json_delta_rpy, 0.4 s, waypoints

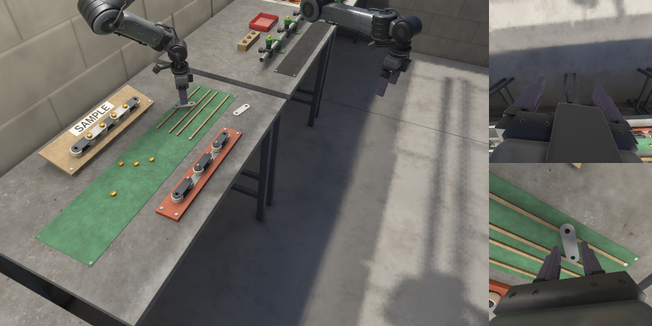R -123 -220 898, -1 0 -100, -81 58 1, 40. L 526 185 1041, 0 0 -100, 0 -100 0, 94. Base. Camera 831 -975 1726, -45 54 -71, 76 65 2

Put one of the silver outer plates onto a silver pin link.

{"right": {"position": {"x": 0.6, "y": -0.1, "z": -23.7}}, "base": {"forward": 0.1, "left": 0.1, "turn_left": 0.0}}
